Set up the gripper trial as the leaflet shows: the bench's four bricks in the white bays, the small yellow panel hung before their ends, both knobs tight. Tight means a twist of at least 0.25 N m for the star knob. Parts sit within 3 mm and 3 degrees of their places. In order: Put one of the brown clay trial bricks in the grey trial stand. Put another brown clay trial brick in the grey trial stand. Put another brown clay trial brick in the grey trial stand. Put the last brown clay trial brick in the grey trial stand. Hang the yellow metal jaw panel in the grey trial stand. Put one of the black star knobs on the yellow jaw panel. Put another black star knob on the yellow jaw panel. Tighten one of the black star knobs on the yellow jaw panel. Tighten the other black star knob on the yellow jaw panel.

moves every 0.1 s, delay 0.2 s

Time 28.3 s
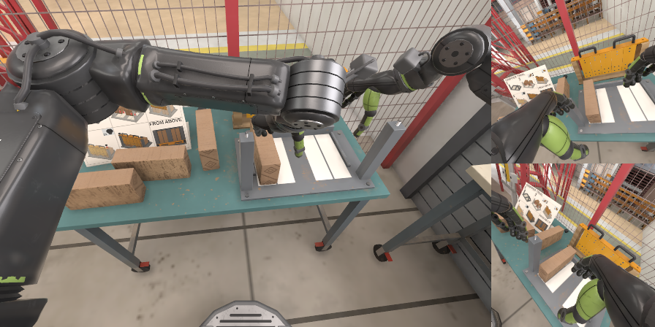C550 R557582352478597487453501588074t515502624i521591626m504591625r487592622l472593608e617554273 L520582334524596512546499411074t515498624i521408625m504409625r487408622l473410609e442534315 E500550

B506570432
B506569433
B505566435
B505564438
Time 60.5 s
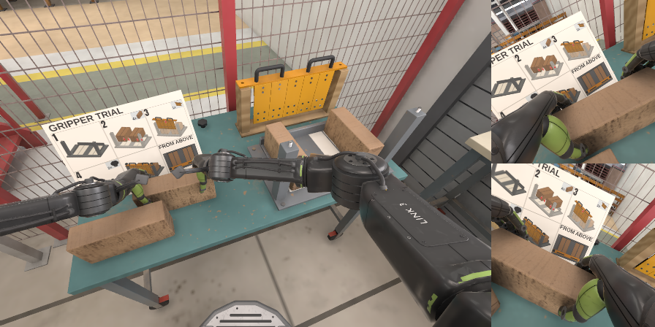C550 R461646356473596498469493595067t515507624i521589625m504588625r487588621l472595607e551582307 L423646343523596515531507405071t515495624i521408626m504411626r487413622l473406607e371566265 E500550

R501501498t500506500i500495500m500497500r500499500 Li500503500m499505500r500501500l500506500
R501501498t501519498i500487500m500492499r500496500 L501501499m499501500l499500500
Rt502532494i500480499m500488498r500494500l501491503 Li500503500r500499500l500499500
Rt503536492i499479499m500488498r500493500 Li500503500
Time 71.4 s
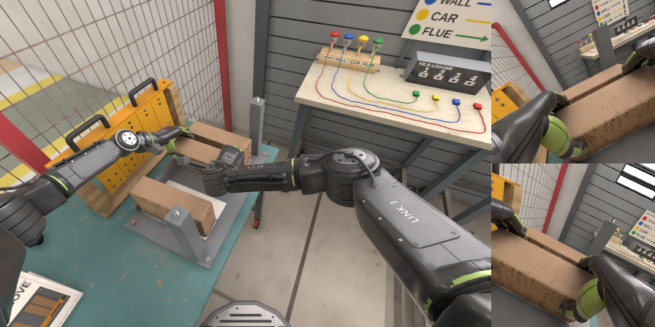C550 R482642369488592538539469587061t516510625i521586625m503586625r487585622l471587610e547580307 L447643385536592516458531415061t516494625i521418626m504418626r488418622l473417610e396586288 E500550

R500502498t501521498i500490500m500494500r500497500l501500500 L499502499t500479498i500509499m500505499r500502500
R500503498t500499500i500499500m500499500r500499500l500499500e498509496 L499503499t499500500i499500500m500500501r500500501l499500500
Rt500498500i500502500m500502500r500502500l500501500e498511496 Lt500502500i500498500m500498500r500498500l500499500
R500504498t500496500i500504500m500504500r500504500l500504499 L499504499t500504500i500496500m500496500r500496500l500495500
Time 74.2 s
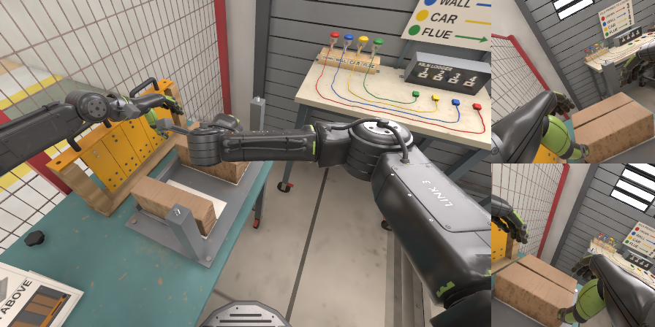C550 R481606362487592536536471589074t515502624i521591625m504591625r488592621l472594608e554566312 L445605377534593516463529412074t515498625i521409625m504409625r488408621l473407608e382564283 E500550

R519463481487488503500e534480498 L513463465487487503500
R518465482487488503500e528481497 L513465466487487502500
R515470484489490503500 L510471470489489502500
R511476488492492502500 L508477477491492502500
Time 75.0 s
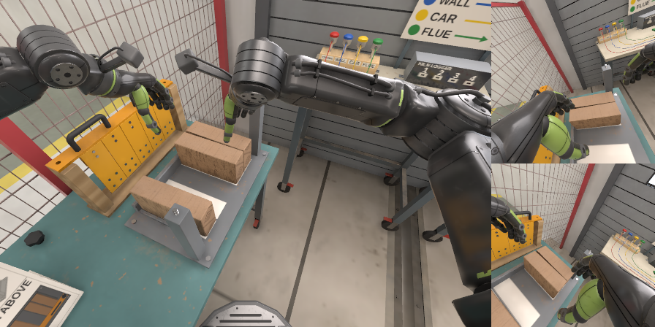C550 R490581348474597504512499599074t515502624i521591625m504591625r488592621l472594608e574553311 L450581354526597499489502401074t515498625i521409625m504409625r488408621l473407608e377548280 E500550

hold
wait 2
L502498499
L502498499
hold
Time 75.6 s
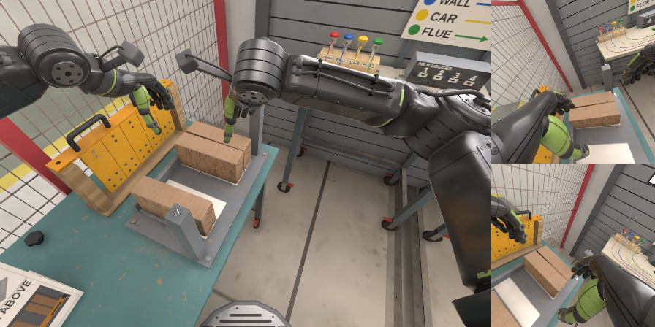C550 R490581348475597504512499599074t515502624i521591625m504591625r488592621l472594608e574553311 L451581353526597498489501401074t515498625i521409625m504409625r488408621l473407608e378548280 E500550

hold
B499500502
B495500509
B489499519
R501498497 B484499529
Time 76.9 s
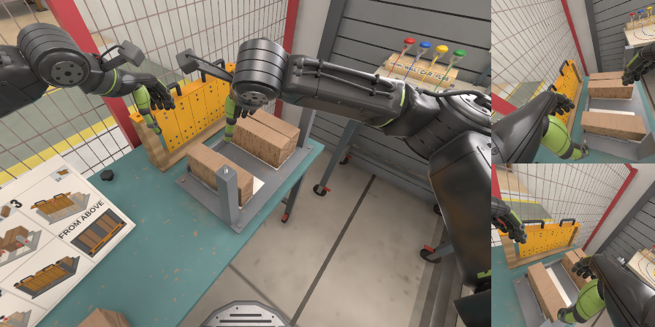C550 R490581348475597504512500599074t515502624i521591625m504591625r488592621l472594608e577553310 L451581353526597498489501401074t515498625i521409625m504409625r488408621l473407608e380548285 E500550

B456495579
B456495580
B457495578
B459496576
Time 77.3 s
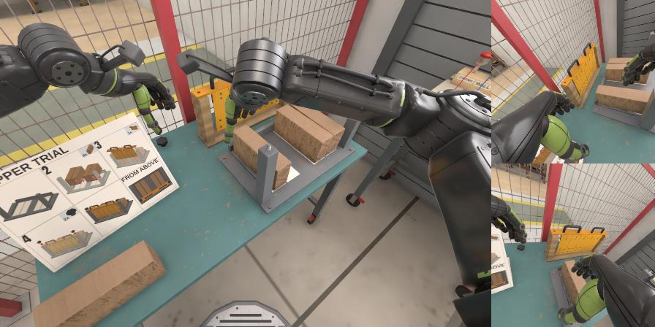C550 R491581348475597504512499599074t515502624i521591625m504591625r488592621l472594608e578553310 L451581353526597498489501401074t515498625i521409625m504409625r488408621l473407608e380548286 E500550

B461496572
B463496568
B466497562
B470498554
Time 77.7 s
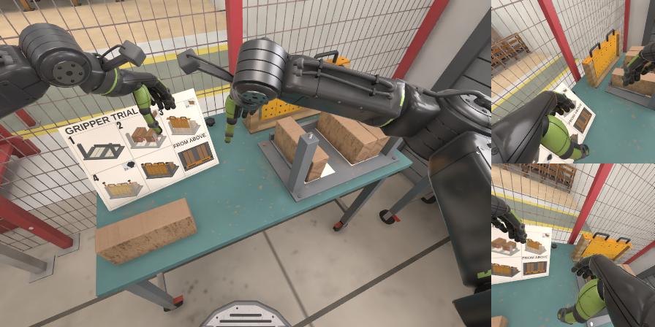C550 R491581349475597504512499599074t515502624i521591625m504591625r488592621l472594608e577553311 L451581354526597498489501401074t515498625i521409625m504409625r488408621l473407608e380548286 E500550

B474498546
B479498538
B484499529
B490500519
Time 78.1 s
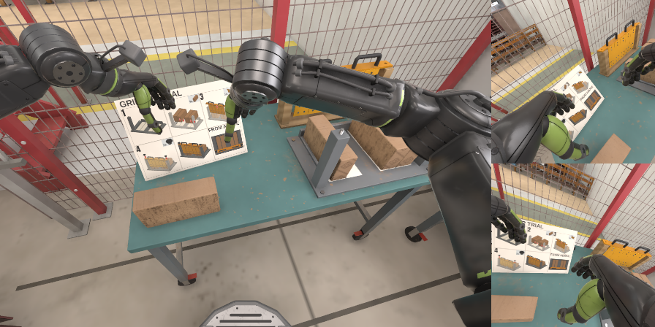C550 R491581349475597504512499599074t515502624i521591625m504591625r488592621l472594608e576553311 L451581354526597498489501401074t515498625i521409625m504409625r488408621l473407608e379548284 E500550

B495500509
hold
hold
hold
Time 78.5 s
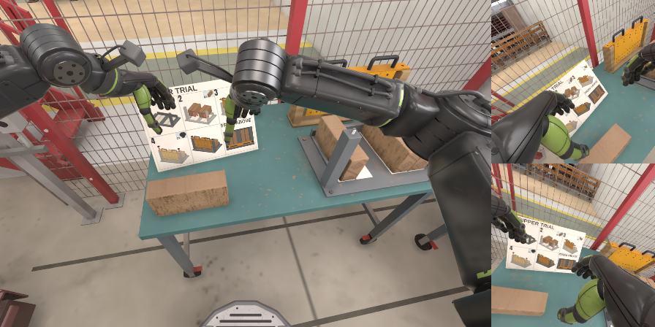C550 R490581349475597504512499599074t515502624i521591625m504591625r488592621l472594608e574553311 L451581354526597498489501401074t515498625i521409625m504409625r488408621l473407608e378548281 E500550

hold
hold
hold
hold
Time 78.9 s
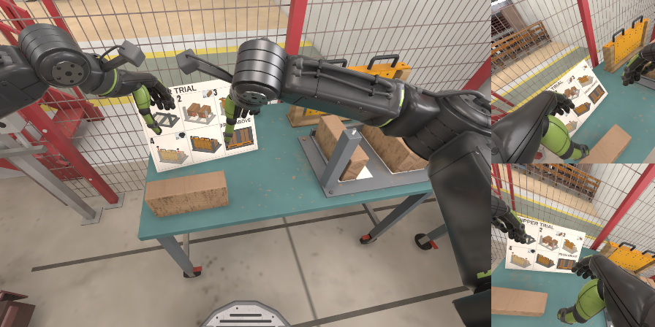C550 R490581348475597504512499599074t515502624i521591625m504591625r488592621l472594608e574553311 L451581353526597498489501401074t515498625i521409625m504409625r488408621l473407608e378548280 E500550

hold
hold
R492499499501496499500t500498500i500503500m500502500r500502500l500502499 L492499492501496499500t500502500i500498500m500498500r500498500l500498499
R481499498502491498500t500491500i500510500m500509500r500509500l500507497 L481499484502491497500t500509500i500491500m500491500r500491500l500492497
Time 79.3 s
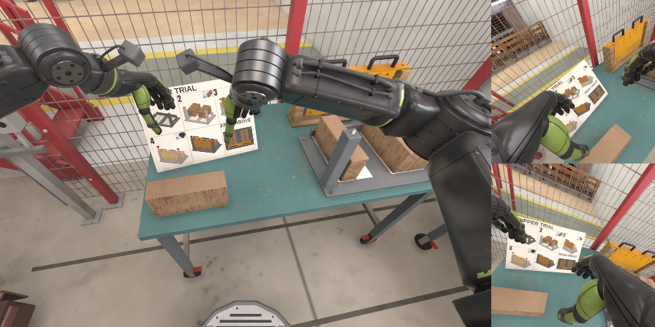C550 R490581348475597504512499599074t515502624i521591625m504591625r488592621l472594608e574553311 L451581353526597498489501401074t515498625i521409625m504409625r488408621l473407608e378548280 E500550

R471498498503487496500m500509500 L470499478503487496500i500491500
R467501498504485495500r500506500 L465502475504485496500
R468513498504485496500 L468515477503486496500
R475528499503487497500 L476529482502489497500
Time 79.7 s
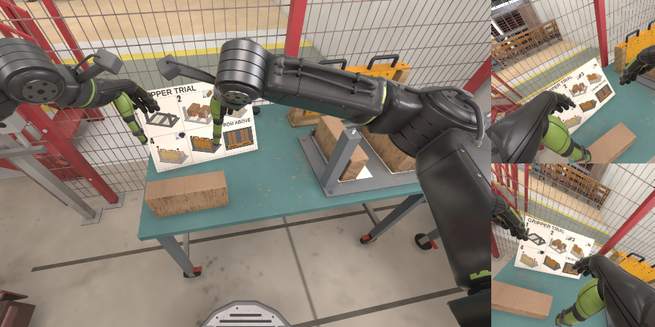C550 R481581348479598503497496600091t515494624i522601625m504600626r488600621l472599605e569553312 L441581347530595506504505400091t515506625i521400625m504400625r488400622l473401605e372549271 E500550

R487540500e491519500 L488541490501494499500
R497547500501498500500e499524498 L497547496
R502550499e502529496 L501550499500500500500
R502551498e502530495 L501550499
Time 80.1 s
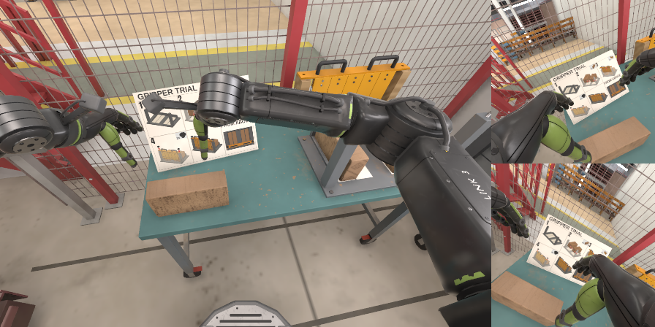C550 R472595349482598503482493598093t515493624i522601625m504601625r488601621l472600605e562557313 L433596342532594513518507402092t515507624i521399625m504400625r488399621l473401605e367553257 E500550

R501550498e499527495 L500550499
R500549498e498526494 L500548499
R501541498e498522494 L501540498
R501532498 L501531499
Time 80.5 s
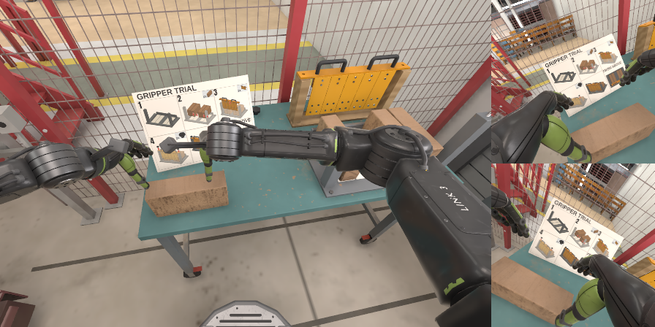C550 R472620349482598504482493598093t515493624i521601625m504601625r488601621l472600605e562572311 L432620342533594512518507402092t515507624i521399625m504400625r488399621l473401605e368559258 E500550

R502516499 L501516499
R501505498 L501504499
hold
hold
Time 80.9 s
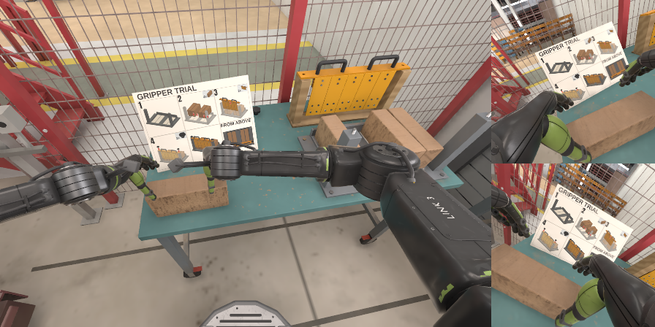C550 R472629349482598504482493598093t515493624i521601625m504601625r488601621l472600605e562577309 L432629341533594513518507402092t515507624i521399625m504400625r488399621l473401605e369562260 E500550

R501498499
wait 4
R501498500 L500499500
hold
hold
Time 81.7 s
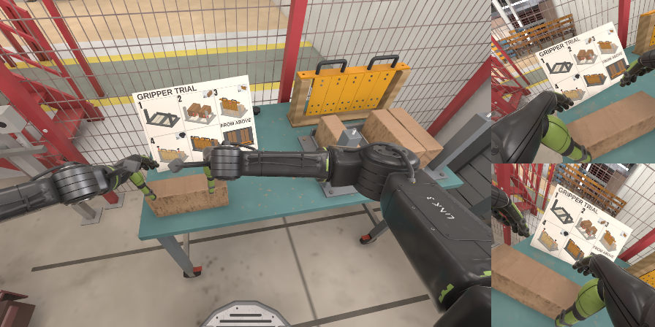C550 R472629349482598504482493598093t515493624i521601625m504601625r488601621l472600605e562577309 L432629341533594513518507402092t515507624i521399625m504400625r488399621l473401605e369562260 E500550

hold
R502512501500499501500 L504511498
R503525502 L506524498
R503527501 L505527498
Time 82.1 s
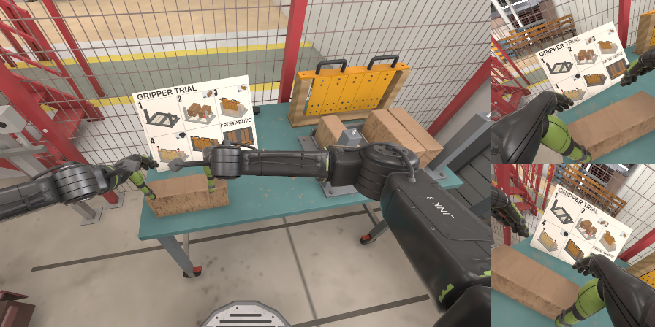C550 R472629349482598504482493598093t515493624i521601625m504601625r488601621l472600605e562577309 L432630342533594513518507402092t515507624i521399625m504400625r488399621l473401605e369562260 E500550

R502521500500500500500 L502522499500500501500
R501519499e496507497 L501519499e504507507
R500518498e496506498 L500517499
R501511499 L501510499
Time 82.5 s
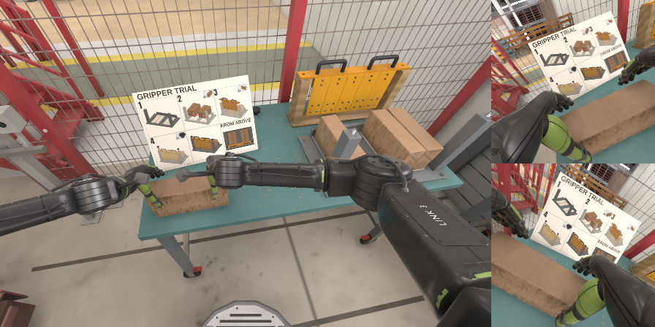C550 R473641350481598503482493598093t515493624i521601625m504601625r488601621l472600605e561583307 L434641341532594512518507402092t515507624i521399625m504400625r488399621l473401605e370567262 E500550

L501503498
hold
hold
R501499499t500505500i500494500m500495500r500495500l500496502 Lt500495500i500506500m500505500r500505500l500505502
R501500499 L500500499
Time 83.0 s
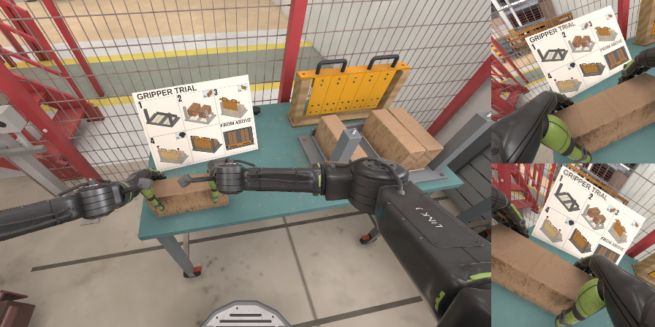C550 R473645350481598503482493598093t515493624i521601625m504601625r488601621l472600605e561585306 L434645341532594513518507402092t515507624i521399625m504400625r488399621l473401605e371569264 E500550

Rt500505500i500495500m500495500r500495500l500496502 Li500505500m500505500r500505500l499505502
R500501499t500504500i500495500m500495500r500495500l500496502 L501500499t499496500i500505500m500505500r500505500l499506501
Rt500505500i500495500m500495500r500494500l500499500 L501500499t500496500i500506500m500505500r500505500l499505501
R501501498i500495500m500495500r500495500l500501500 L501501499t500496500i500505500m500505500r500505500l500502500
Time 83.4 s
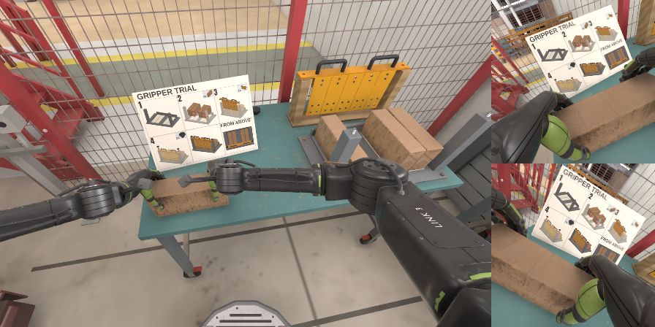C550 R473645350481598503482493598082t515498624i521595625m504596625r488596621l472597606e560585306 L433645341532594513518507402082t515502625i521405625m504405625r488404621l473409609e371569264 E500550

Rt500504500i500495500m500495500r500495500 Lt500496500i500505500m500505500r500505500l500495499
R501500499t500504500i500495500m500495500r500495500 L502500499t500496500i500506500m499505500r500505500
R501500499t500504500i500499500m500495500r500495500l500503499 L502500499t500496500m499505500r500505500
R501501498t500504500m500501500r499500500 L501501499t500496500i500501500m500505500r500505500
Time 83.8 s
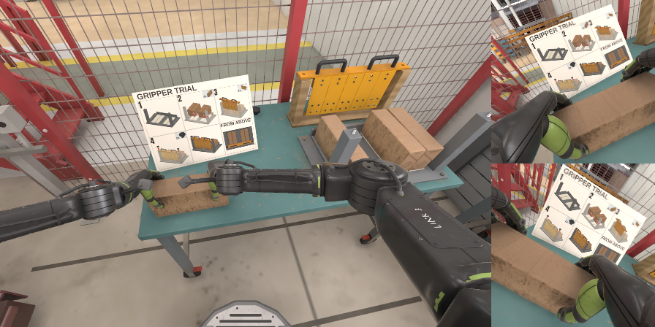C550 R473646350481598503482493598071t515503624i521589625m504590625r488589621l472596606e560585306 L433646341532594513518507402071t515497625i521412625m505411625r488410621l473415610e372569264 E500550

R501501498t500504500r500501500 Lt500496500i500499500m500501500r500505500
R501501498t500504500 L501500498t500494500i500504500m500502500r500501500
Rt500504500 L501500498t501480498i500513499m500506499r500502500l499499500
Rt500505500i499495500m500498500r500499500l500499500 Lt502467495i500520498m500510498r500504500l499500500
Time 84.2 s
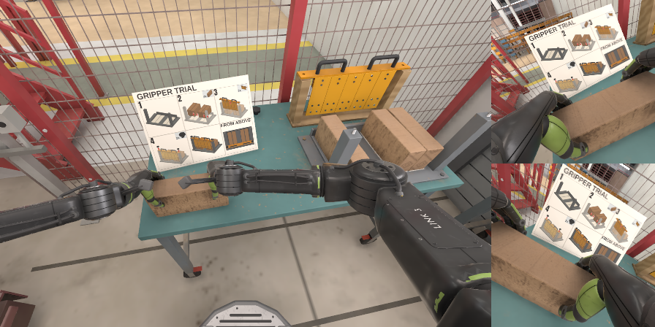C550 R473646350481598504482493598066t515508624i521589625m504589625r487588621l472598605e560585306 L433646341532594513518507402065t515494625i521413625m504414625r488415621l473411609e372569264 E500550

Rt501520498i499487500m500494499r500497500l500498501 Lt502464493i499522498m500512498r500506500
Rt502533494i499480499m500490499r500495500l500497501 Lt502462492i499524497m500514498
Rt503537492i499479499m500490499r500494500l500498501 Ll500501500
Rt503538491i500477498m500488499r500494500l501500500
Rr500493500l501492503 Ll500501500
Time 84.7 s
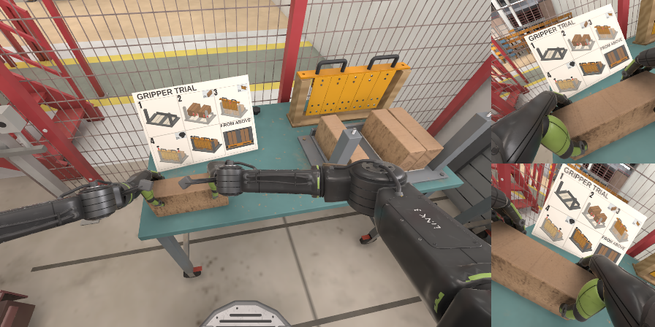C550 R473647350481598503482493598062t515511624i521587625m504588625r488588621l472595607e560586306 L433646341532594513518507402061t516491625i521415625m504415625r488415622l472411609e372570264 E500550

Rl501499500
Rl501499500 Ll500501500
R501499498500500500500l501499500
hold
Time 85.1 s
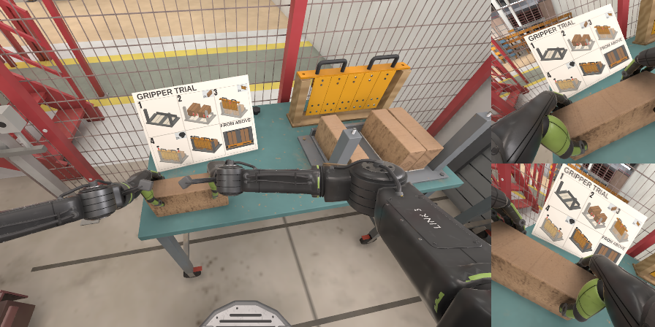C550 R473647350481598503481493598061t515511625i521587625m504587625r488587621l472594608e560585306 L433646341532594513518507402061t516491625i521415625m504415625r488415622l472413609e372569264 E500550

hold
R500500498 Ll500501500e501495505
Le502489510
Le502488511
Le502489510
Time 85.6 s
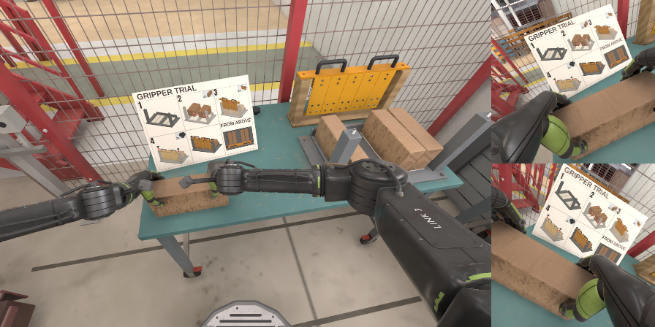C550 R473647350482598503481494598061t516511625i522587625m504587625r488587621l471592608e560585306 L433646341532594513518507402061t516491625i521415625m504415625r488415622l472414609e372569265 E500550

Le503488511
Rt501539490l503500500 L502500499e503486512
Le504488512
Le505487513
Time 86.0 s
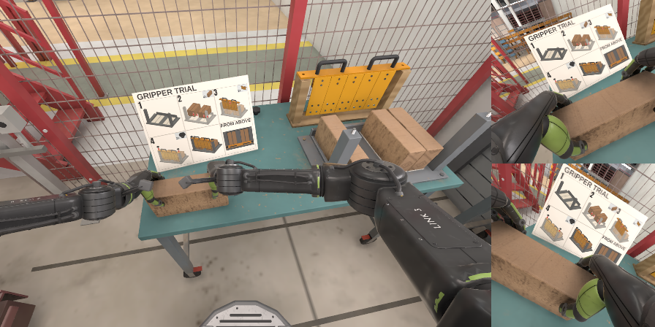C550 R473647350482598503481494598061t516511625i522587625m504587625r488587621l471592608e560586306 L433647341532594513518507402061t516491625i521415625m504415625r488415622l472414609e372563269 E500550

Rt501538490l502502499 Le506486514
Le506487513
Le505491510
hold
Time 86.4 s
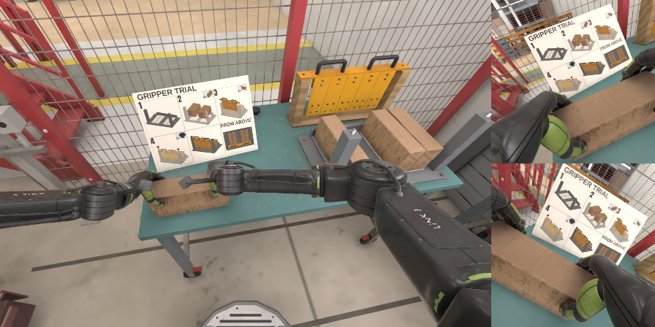C550 R473647350481598503481493598061t515511625i522587625m504587625r488587621l472593608e560586306 L433647341532594513518507402061t515491625i521415625m504415625r487415622l472414609e374557274 E500550

hold
hold
Le499505498
Le497512493
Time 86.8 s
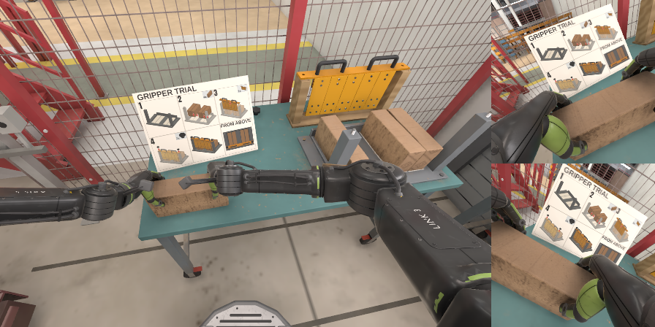C550 R473647350481598503481493598061t515511624i522587625m504587625r488587621l472593608e560586306 L433647341532594513518507402061t515491625i521415625m504415625r487415622l472414609e375555276 E500550

Le495515489
Rl503502499 Le496514490
Le496513490
Le496514489
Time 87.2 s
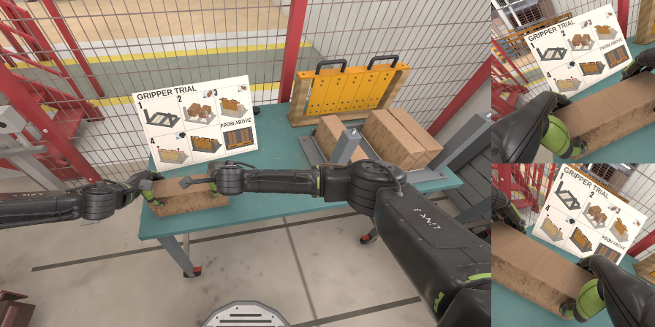C550 R473647350481598503481493598061t515511624i522587625m504587625r488587621l472594608e560586306 L433647341532594512518507402061t515491625i521415625m503415625r487415622l472414609e373559272 E500550

Rt501538491l502503499 Lt501462492m501513498l500501500e498514491
Le498513491
L501500498
hold
